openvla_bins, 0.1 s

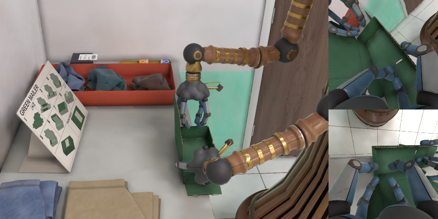R 114 54 1575, 0 95 31, -63 24 -74, 46, tips 0 -33 178, 33 0 178, 0 33 178, -33 0 178. L 133 197 1447, -11 4 99, 99 -4 12, 138, tips 0 79 183, -28 -1 148, -3 -78 186, -23 0 178. Base. Camera 976, 2 -85 -53

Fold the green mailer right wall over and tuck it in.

129 130 126 120 129 127 54 128 129 128 126 128 128 128 127 128 130 128 128 128 128 128 128 128 128 161 128 128 128 128 128 128 128 128 128 128 128 128 128 128 128
